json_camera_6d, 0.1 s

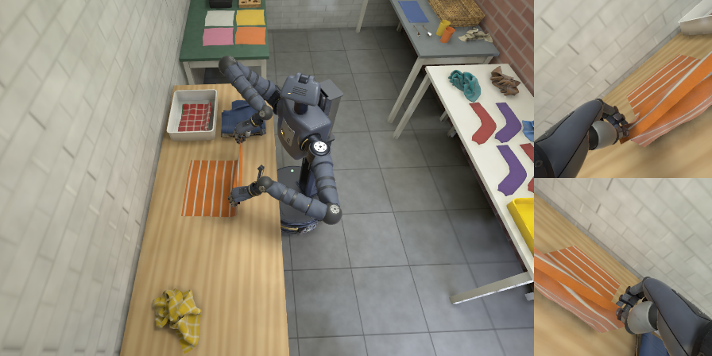R -135 -198 1533, -13 54 83, -99 1 -16, 0, tips 17 47 121, 23 61 126, 4 60 126, -13 53 122, -28 54 109. L -138 106 1409, -13 52 84, 99 10 10, 0, tips 16 -53 123, 21 -68 125, 4 -65 125, -12 -59 120, -27 -65 109. Base. Camera 1423, -1 -53 -85
{"right": {"position": [-0.135, -0.198, 1.533], "rotation": [0.096, 0.844, -0.528, -0.986, 0.009, -0.164], "gripper": 0.000, "thumb": [0.017, 0.047, 0.121], "index": [0.023, 0.061, 0.126], "middle": [0.004, 0.060, 0.126], "ring": [-0.013, 0.053, 0.122], "little": [-0.028, 0.054, 0.109]}, "left": {"position": [-0.138, 0.106, 1.409], "rotation": [0.031, -0.848, 0.529, 0.990, 0.097, 0.098], "gripper": 0.000, "thumb": [0.016, -0.053, 0.123], "index": [0.021, -0.068, 0.125], "middle": [0.004, -0.065, 0.125], "ring": [-0.012, -0.059, 0.120], "little": [-0.027, -0.065, 0.109]}, "base": [0.000, 0.000, 0.000]}

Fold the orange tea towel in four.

{"right": {"position": [-0.137, -0.198, 1.533], "rotation": [0.095, 0.844, -0.528, -0.986, 0.009, -0.164], "gripper": 0.000, "thumb": [0.018, 0.066, 0.111], "index": [0.020, 0.042, 0.119], "middle": [0.004, 0.049, 0.121], "ring": [-0.013, 0.053, 0.122], "little": [-0.028, 0.054, 0.109]}, "left": {"position": [-0.141, 0.106, 1.409], "rotation": [0.031, -0.848, 0.529, 0.990, 0.097, 0.098], "gripper": 0.000, "thumb": [0.019, -0.078, 0.109], "index": [0.021, -0.053, 0.121], "middle": [0.004, -0.058, 0.122], "ring": [-0.012, -0.058, 0.120], "little": [-0.027, -0.065, 0.109]}, "base": [0.000, 0.000, 0.000]}
